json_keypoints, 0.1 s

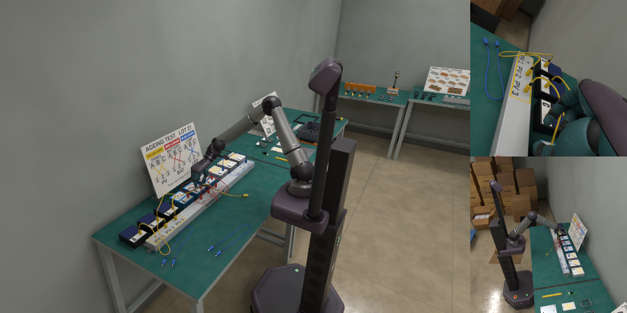R 544 179 159, 1 24 -97, 26 94 23, 13, tips 15 27 124, 15 66 125, 7 44 74, -10 41 66, -21 39 60. Base. Camera -325 1212 1040, 47 -75 -47, -85 -53 0
{"arm": {"points": [542.9, 150.6, 275.4, 540.0, 163.5, 155.0, 548.4, 194.1, 162.5], "thumb": [15.3, 27.2, 124.4], "index": [15.2, 65.7, 125.2], "middle": [6.6, 44.0, 73.8], "ring": [-9.7, 40.6, 65.8], "little": [-21.4, 39.0, 59.7]}, "base": [0.0, 0.0, 0.000]}

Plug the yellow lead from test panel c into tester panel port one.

{"arm": {"points": [546.2, 85.3, 267.5, 508.1, 89.0, 152.6, 506.4, 120.7, 158.8], "thumb": [14.6, 26.9, 124.5], "index": [15.2, 65.4, 125.2], "middle": [6.5, 44.0, 73.1], "ring": [-9.5, 40.7, 65.2], "little": [-21.3, 39.0, 59.7]}}
